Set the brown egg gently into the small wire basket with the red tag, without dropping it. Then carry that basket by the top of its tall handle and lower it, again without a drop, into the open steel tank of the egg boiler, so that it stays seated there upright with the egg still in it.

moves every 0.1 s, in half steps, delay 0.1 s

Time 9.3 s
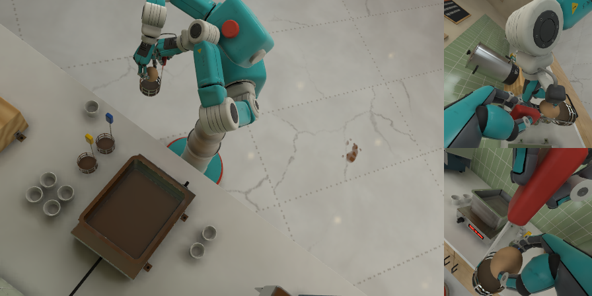C565 R503746398526595484447500415031t511510582i516551583m505550583r494527537l486527533e511732468 L512722396496600500600504493009t510480582i514460583m502460583r492467580l481466573e547702346

hold
R501500502 L503500501
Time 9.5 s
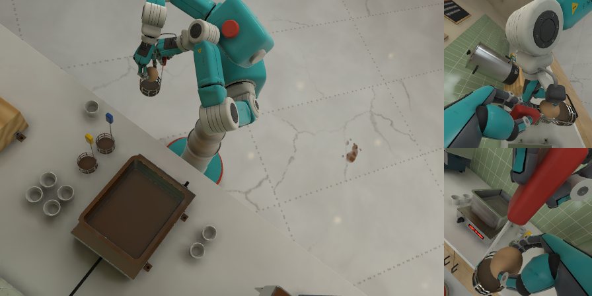C565 R503746398526595484447500415031t511510582i516551583m505550583r494527537l486527533e511732468 L512722397496600500600504493009t510480582i514460583m502460583r492467580l481466573e547702346

hold
hold
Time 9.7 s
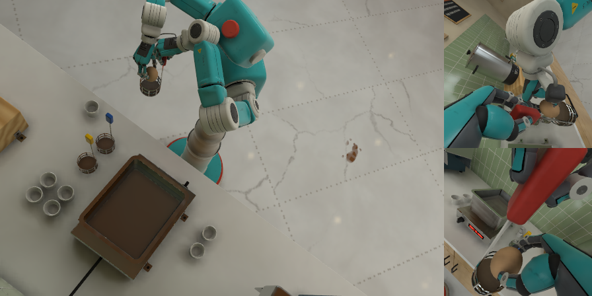C565 R503746398526595484447500415031t511510582i516551583m505550583r494527537l486527533e511732468 L512722397496600500600504493009t510480582i514460583m502460583r492467580l481466573e547702346

hold
R505514497 Lt501487496m501506497
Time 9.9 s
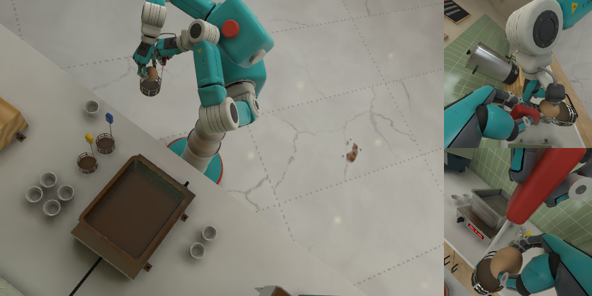C565 R503746398526595484447500415031t511510582i516551583m505550583r494527537l486527533e511732468 L512722397496600500600504493009t510480582i514460583m502460583r492467580l481466573e547702346

R507530496
R506540498
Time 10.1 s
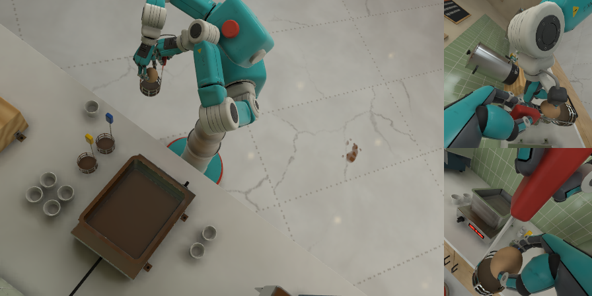C565 R504749397526595484447500415031t511510582i516551583m505550583r494527537l486527533e510733469 L512722397496600500600504493010t510480582i514461583m503460583r492467580l481466573e547702346

R504542500e502514511
R504536500e500512504 Lt502485495i499509497
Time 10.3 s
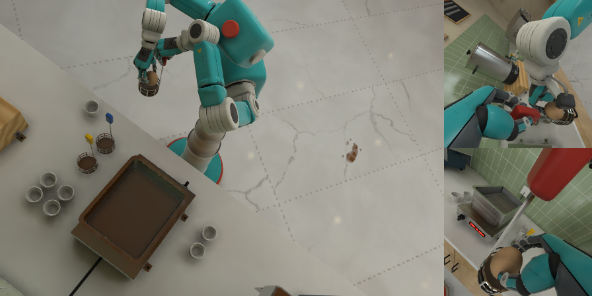C565 R504754397526595484447500415031t511510582i516551583m505550583r494527537l486527533e511735470 L512722397496600500600504493010t509480582i514461583m503461583r492467580l481466573e547702346

R504528500
R504520500
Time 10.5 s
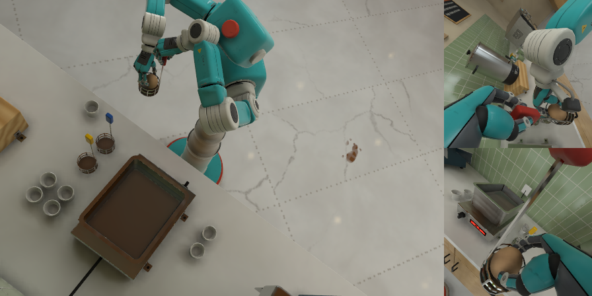C565 R504757397526595484447500415031t511510582i516551583m505550583r494527537l486527533e511736470 L512722397496600500600504493010t510480582i513461583m503461583r492467580l481466573e547702346

R503514501
hold
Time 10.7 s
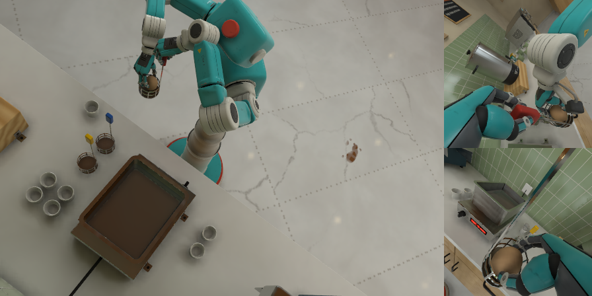C565 R504759397526595484447500415031t511510582i516551583m505550583r494527537l486527533e511737470 L512722397496600500600504493010t510480582i513461583m503461583r492467580l481466573e547702346

R502502499t501511498i499494499m499495499r500501500
Rt500504500i500498500m500498500
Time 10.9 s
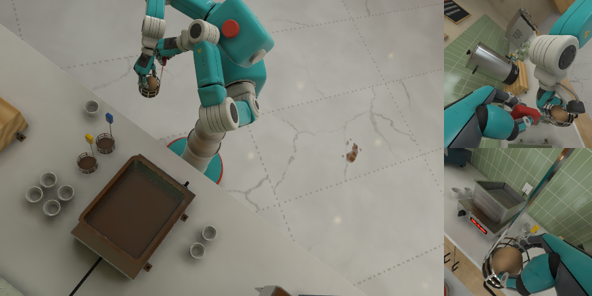C565 R504759397526595484447500415031t511510582i516551583m504550583r494528537l486527533e511737470 L512722397496600500600504493010t510480582i513461583m503461583r492467580l481466573e547702346

Rt500499500i500501500m500501500r500499500
R504498500t500497500i500503500m500503500r500499500
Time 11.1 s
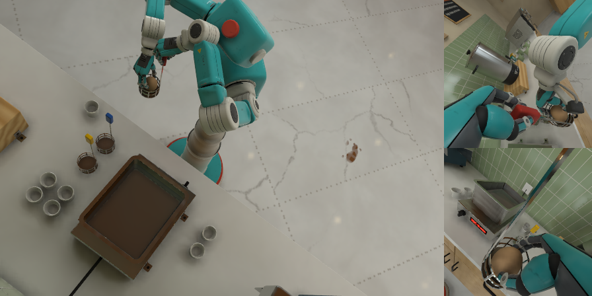C565 R504759397526595484447500415033t511508582i516551583m505551583r494528537l486527533e511737470 L512722397496600500600504493010t510480582i513460583m503461583r492467580l481466573e547702346

Rt500496500i500505500m500505500
hold
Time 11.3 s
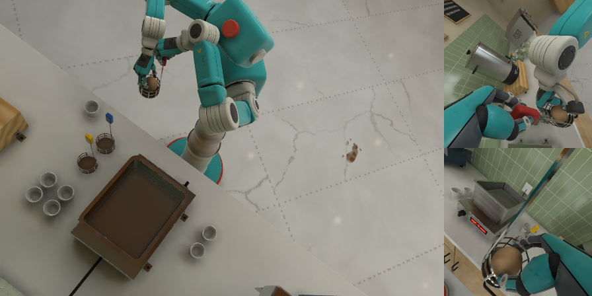C565 R504759397526595484447500415037t511507582i516554583m504554583r494527537l486527533e511737470 L512722397496600500600504493010t510480582i513460583m503461583r492467580l481466573e547702346

Rt500498500r500500501l500500501
Rr500500504l500499503
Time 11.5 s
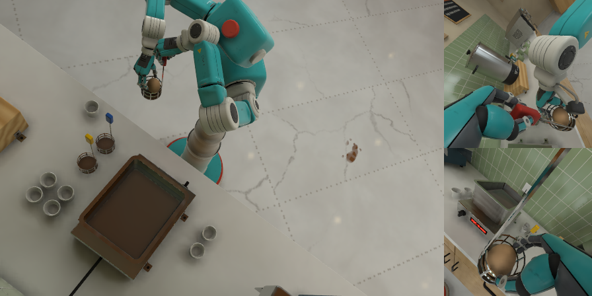C565 R504759397526595484447500415041t511505582i516556583m505556583r494527537l486527534e511737470 L512722397496600500600504493010t510480582i513460583m503460583r492467580l481466573e547702346

R503496501t499501500
R503482501r500500502l501498502 Lt500486495
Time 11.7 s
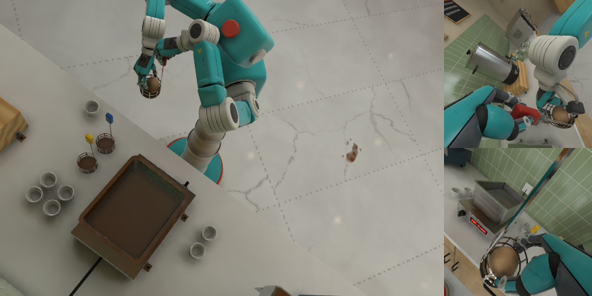C565 R504759397526595484447500415041t511505582i516556583m505556583r494527540l486526536e511737470 L512722397496600500600504493010t510480582i513460583m503461583r492467580l481466573e547702346

R500464500t499500500m500501500r500500503l500500503
R494452502l500500503
